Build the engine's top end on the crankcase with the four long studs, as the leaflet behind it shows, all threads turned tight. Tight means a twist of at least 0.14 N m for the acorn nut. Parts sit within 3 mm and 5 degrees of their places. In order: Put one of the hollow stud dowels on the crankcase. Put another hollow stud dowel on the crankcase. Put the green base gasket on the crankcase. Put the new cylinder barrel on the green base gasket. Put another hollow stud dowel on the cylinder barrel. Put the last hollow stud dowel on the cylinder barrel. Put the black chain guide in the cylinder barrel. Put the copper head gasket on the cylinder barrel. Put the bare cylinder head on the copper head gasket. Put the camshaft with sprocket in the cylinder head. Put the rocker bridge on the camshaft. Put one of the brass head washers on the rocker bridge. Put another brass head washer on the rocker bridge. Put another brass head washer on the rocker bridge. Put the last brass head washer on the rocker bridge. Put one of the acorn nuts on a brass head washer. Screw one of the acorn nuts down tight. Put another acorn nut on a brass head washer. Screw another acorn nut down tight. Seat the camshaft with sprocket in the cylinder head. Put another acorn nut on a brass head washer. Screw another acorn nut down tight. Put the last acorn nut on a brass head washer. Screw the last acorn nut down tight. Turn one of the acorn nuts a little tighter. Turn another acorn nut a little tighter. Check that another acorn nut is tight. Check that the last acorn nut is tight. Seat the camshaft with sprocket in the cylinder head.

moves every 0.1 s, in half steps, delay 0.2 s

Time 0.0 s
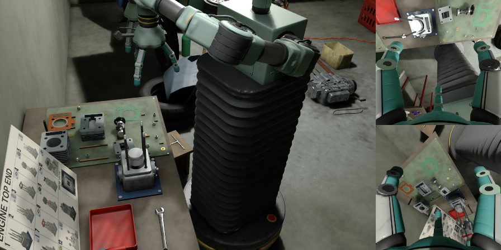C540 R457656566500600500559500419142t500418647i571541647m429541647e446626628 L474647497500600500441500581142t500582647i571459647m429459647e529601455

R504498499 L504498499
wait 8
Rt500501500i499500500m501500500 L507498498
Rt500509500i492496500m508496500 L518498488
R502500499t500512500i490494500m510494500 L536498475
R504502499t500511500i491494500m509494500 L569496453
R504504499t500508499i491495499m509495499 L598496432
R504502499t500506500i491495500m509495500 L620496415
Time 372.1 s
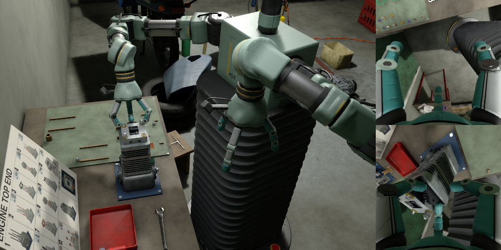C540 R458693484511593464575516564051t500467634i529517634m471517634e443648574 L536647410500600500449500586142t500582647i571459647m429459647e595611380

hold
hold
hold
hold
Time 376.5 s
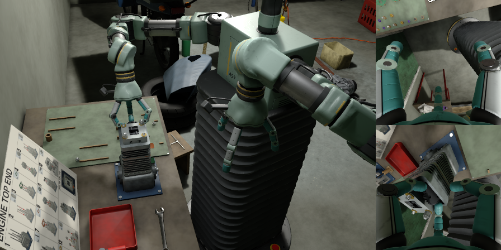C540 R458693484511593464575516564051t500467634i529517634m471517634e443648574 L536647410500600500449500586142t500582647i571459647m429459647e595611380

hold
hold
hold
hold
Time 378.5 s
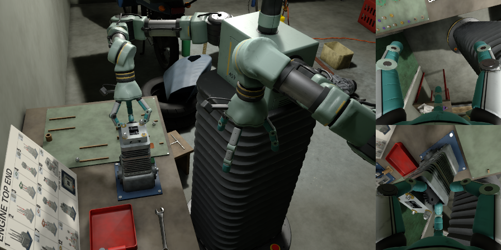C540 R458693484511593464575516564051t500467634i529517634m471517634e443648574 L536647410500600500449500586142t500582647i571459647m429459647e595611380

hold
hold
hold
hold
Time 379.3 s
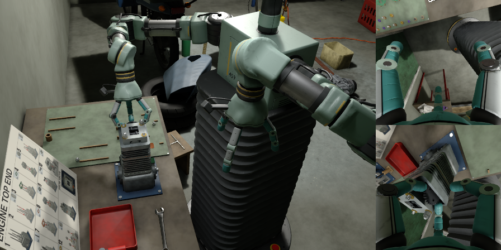C540 R458693484511593464575516564051t500467634i529517634m471517634e443648574 L536647410500600500449500586142t500582647i571459647m429459647e595611380

R500502500
R498502502
hold
hold
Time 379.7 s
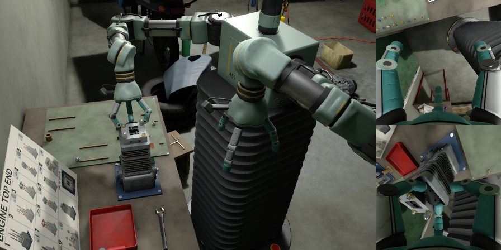C540 R458693483511593464575516565051t500467634i529517634m471517634e443648574 L536647410500600500448500586142t500582647i571459647m429459647e595611380

R502498502500500500500
R501500504
hold
hold
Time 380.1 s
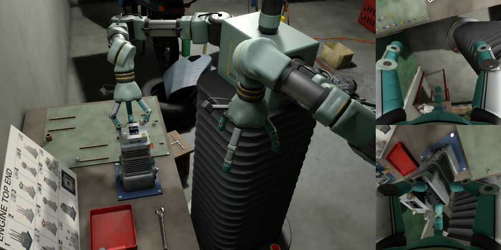C540 R458693483511593464574516565051t500467634i529517634m471518634e443648574 L536647410500600500448500586142t500582647i571459647m429459647e595611380

hold
hold
hold
hold
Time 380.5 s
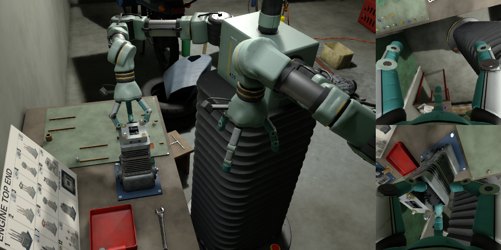C540 R458693483511593464574516565051t500467634i529517634m471518634e443648574 L536647410500600500449500586142t500582647i571459647m429459647e595611380

hold
hold
hold
hold
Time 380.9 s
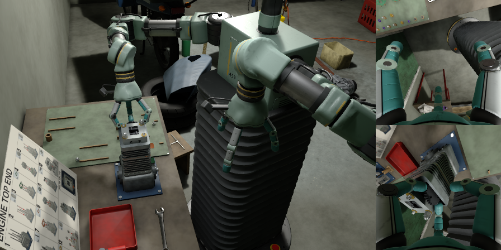C540 R458693483511593464574516565051t500467634i529517634m471518634e443648574 L536647410500600500449500586142t500582647i571459647m429459647e595611380

hold
hold
hold
hold
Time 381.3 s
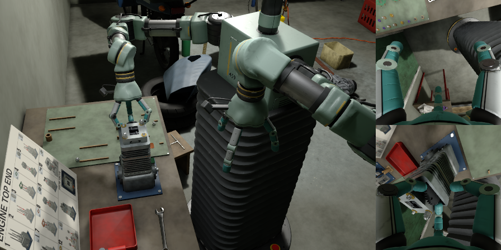C540 R458693483511593464574516565051t500467634i529517634m471518634e443648574 L536647410500600500449500586142t500582647i571459647m429459647e595611380

hold
hold
hold
hold
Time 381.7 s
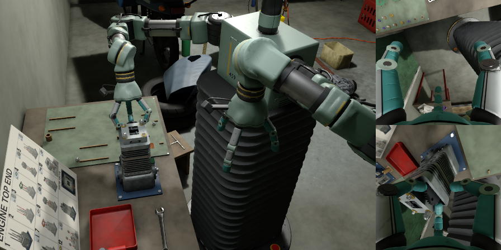C540 R458693483511593464574516565051t500467634i529517634m471518634e443648574 L536647410500600500449500586142t500582647i571459647m429459647e595611380

hold
hold
hold
hold
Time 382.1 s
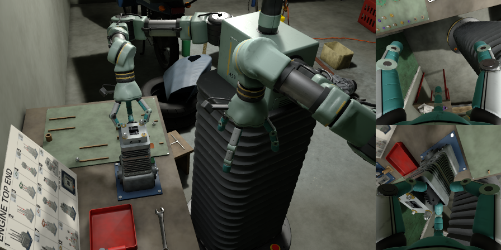C540 R458693483511593464574516565051t500467634i529517634m471518634e443648574 L536647410500600500449500586142t500582647i571459647m429459647e595611380

hold
hold
hold
hold
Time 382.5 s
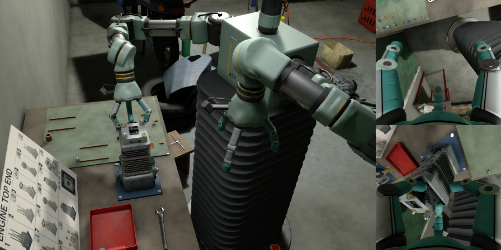C540 R458693483511593464574516565051t500467634i529517634m471518634e443648574 L536647410500600500449500586142t500582647i571459647m429459647e595611380

hold
hold
hold
hold
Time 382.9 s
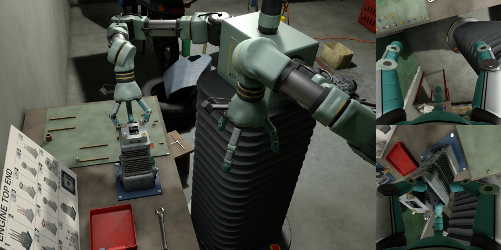C540 R458693483511593464574516565051t500467634i529517634m471518634e443648574 L536647410500600500449500586142t500582647i571459647m429459647e595611380

hold
hold
hold
hold
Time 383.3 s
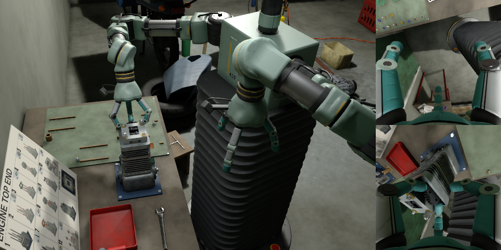C540 R458693483511593464574516565051t500467634i529517634m471518634e443648574 L536647410500600500449500586142t500582647i571459647m429459647e595611380

hold
hold
hold
hold
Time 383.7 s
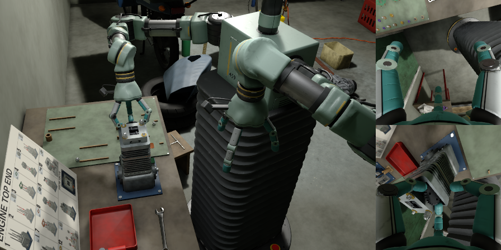C540 R458693483511593464574516565051t500467634i529517634m471518634e443648574 L536647410500600500449500586142t500582647i571459647m429459647e595611380

hold
hold
hold
hold
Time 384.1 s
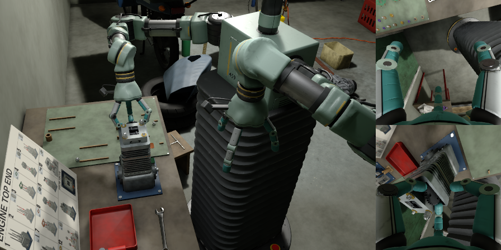C540 R458693483511593464574516565051t500467634i529517634m471518634e443648574 L536647410500600500449500586142t500582647i571459647m429459647e595611380

hold
hold
hold
hold
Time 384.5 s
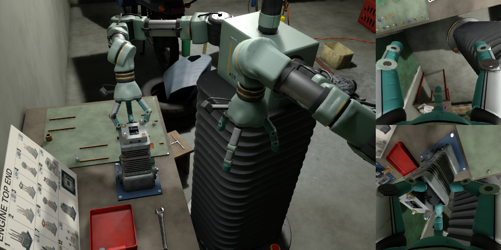C540 R458693483511593464574516565051t500467634i529517634m471518634e443648574 L536647410500600500449500586142t500582647i571459647m429459647e595611380

hold
hold
hold
hold
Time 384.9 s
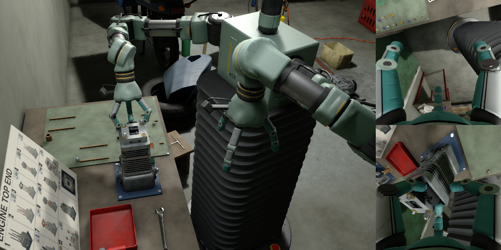C540 R458693483511593464574516565051t500467634i529517634m471518634e443648574 L536647410500600500449500586142t500582647i571459647m429459647e595611380

hold
hold
hold
R502502502
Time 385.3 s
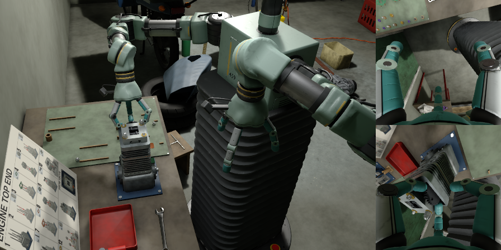C540 R458693483511593464574516565051t500467634i529517634m471518634e443648574 L536647410500600500449500586142t500582647i571459647m429459647e595611380

hold
hold
hold
hold
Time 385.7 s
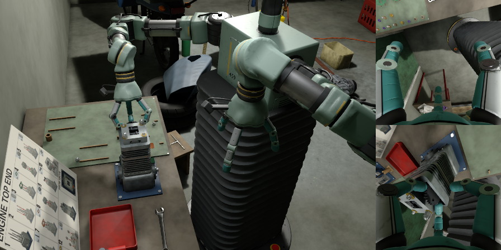C540 R458693483511592464574516565051t500467634i529517634m471518634e443648574 L536647410500600500449500586142t500582647i571459647m429459647e595611380

hold
hold
hold
hold
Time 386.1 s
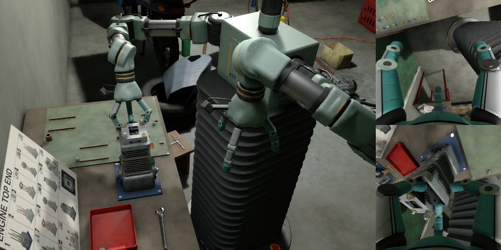C540 R458693483511592464574516565051t500467634i529517634m471518634e443648574 L536647410500600500449500586142t500582647i571459647m429459647e595611380

hold
hold
hold
hold
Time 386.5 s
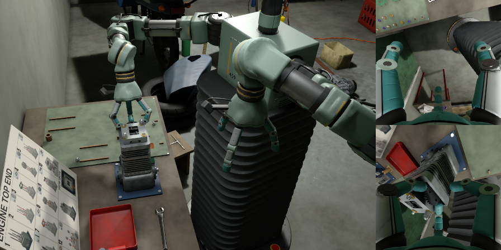C540 R458693483511592464574517565051t500467634i529517634m471518634e443648574 L536647410500600500449500586142t500582647i571459647m429459647e595611380

hold
hold
hold
hold
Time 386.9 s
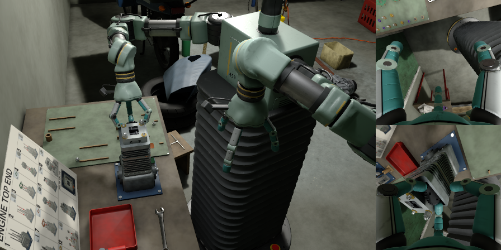C540 R458693483511592464574517565051t500467634i529517634m471518634e443648574 L536647410500600500449500586142t500582647i571459647m429459647e595611380

hold
hold
hold
hold
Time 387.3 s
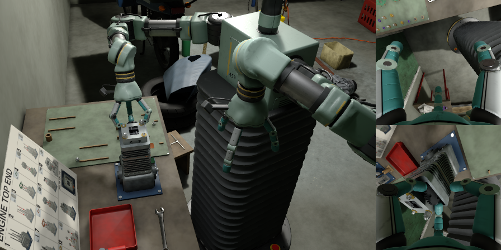C540 R458693483511592464574517565051t500467634i529517634m471518634e443648574 L536647410500600500449500586142t500582647i571459647m429459647e595611380

hold
hold
hold
hold
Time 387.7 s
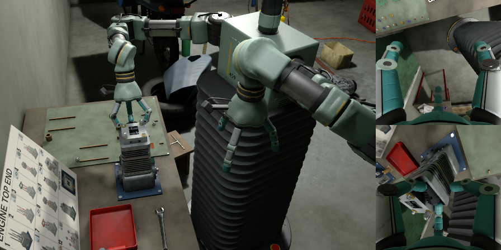C540 R458693483511592464574517565051t500467634i529517634m471518634e443648574 L536647410500600500449500586142t500582647i571459647m429459647e595611380

R501498504
hold
R501496504
hold
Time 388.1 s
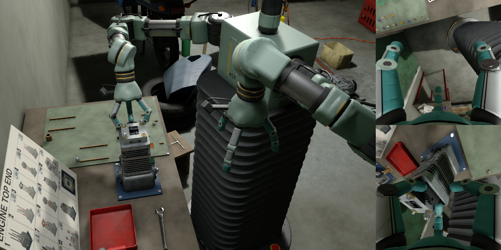C540 R458693483511593464574516565051t500467634i529517634m471518634e443648574 L536647410500600500449500586142t500582647i571459647m429459647e595611380

hold
hold
hold
hold
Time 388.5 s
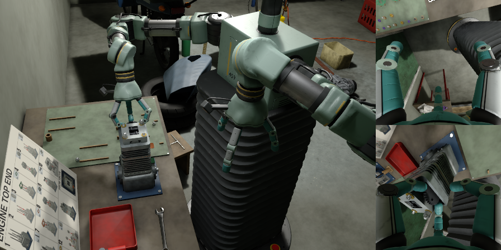C540 R458693484511593464574516565051t500467634i529517634m471517634e443648574 L535647410500600500449500586142t500582647i571459647m429459647e595611380

R502498500
R504498501
hold
hold
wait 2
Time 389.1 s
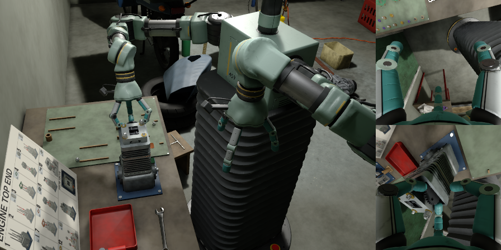C540 R458693484512593464574516565051t500467634i529517634m471517634e443648574 L536647410500600500449500586142t500582647i571459647m429459647e595611380

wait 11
R504496501
R506494503
hold
R506492503
Rt500501499
R506492503
R506494503
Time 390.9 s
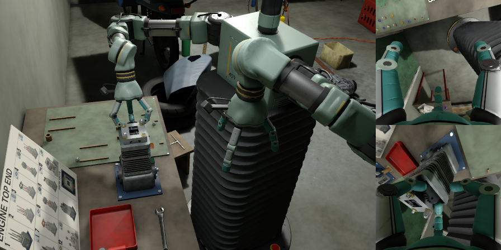C540 R459692484512593464575516565051t500466635i529517634m471517634e443648574 L535647410500600500449500586142t500582647i571459647m429459647e595611380

hold
R504496503t500502499
R504496503
Rt500503499
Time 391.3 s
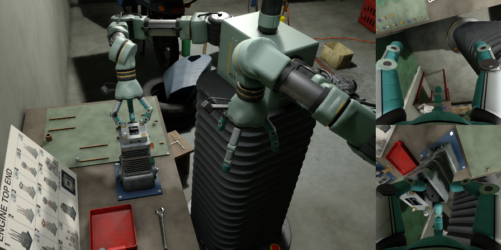C540 R459691484512593464574516565052t500466634i529517634m471517634e443647574 L536647410500600500449500586142t500582647i571459647m429459647e595611380

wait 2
R500494502t500504499
R497492504
R497484506
R499476508
R498470510500500500500
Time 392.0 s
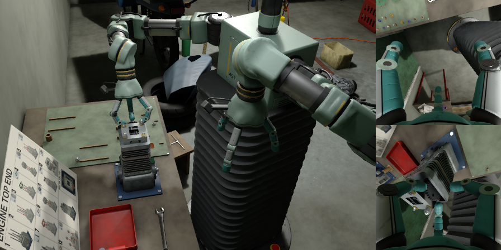C540 R459691484512593464574516565050t500468634i529517634m471517634e443647574 L536647410500600500449500586142t500582647i571459647m429459647e595611380

R498468510t500499501
R499474508t500498501
R501482506
R501490504
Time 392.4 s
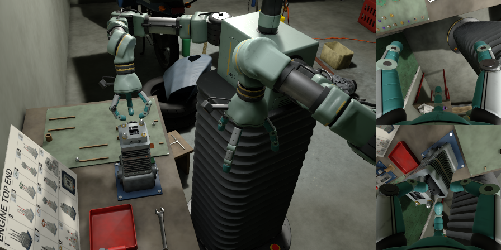C540 R458686485512593464574516565050t500469634i529517634m471517634e443644575 L536647410500600500449500586142t500582647i571459647m429459647e595611380

Rt500499500
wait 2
Rt500508500m503498502
hold
Rm503498502
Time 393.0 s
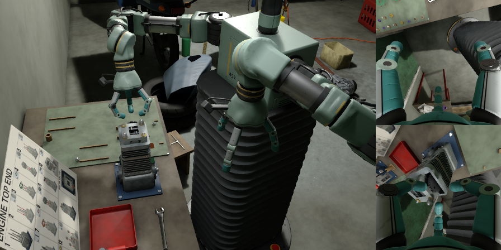C540 R458684486512593464574516565051t500467634i529517634m471517634e443643575 L536647410500600500449500586142t500582647i571459647m429459647e595611380

Rt500502501m503498502
Rm503498502
Rm503498501
Rt500501499m501499502
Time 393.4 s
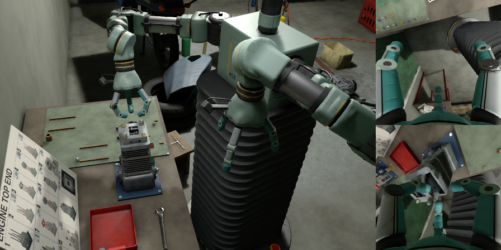C540 R458684486512593464574516565043t500475634i529517634m474515637e443643575 L536647410500600500449500586142t500582647i571459647m429459647e595611380

hold
Rm499500502
Rt500500499m499501502
Rm498501502
Rm498501502
Rm498501502
Rm498501502
Rm498501502
Rm498501502
